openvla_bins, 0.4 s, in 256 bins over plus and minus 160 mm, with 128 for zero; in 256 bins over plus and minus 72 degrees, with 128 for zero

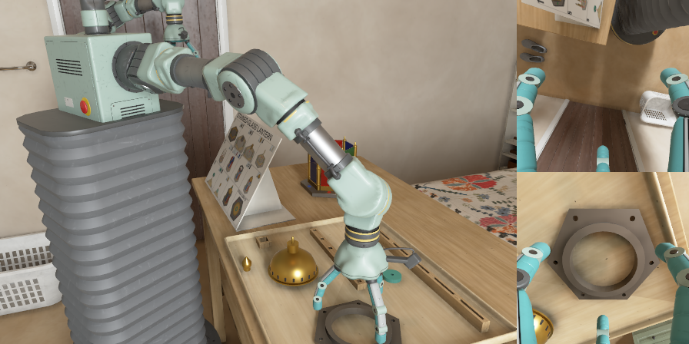R 190 260 787, 4 93 35, -69 28 -67, 137, tips 0 -77 147, 66 38 147, -66 38 147. L -292 -389 1528, 4 93 35, -52 32 -79, 142, tips 0 82 147, 71 -41 147, -71 -41 147. Base. Camera 1371, -4 -93 -35

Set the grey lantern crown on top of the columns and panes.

129 148 135 128 128 128 246 128 128 128 128 128 128 128 128 128 128 128 128 128 128 128 255 128 128 128 128 128 128 128 128 128 128 128 128
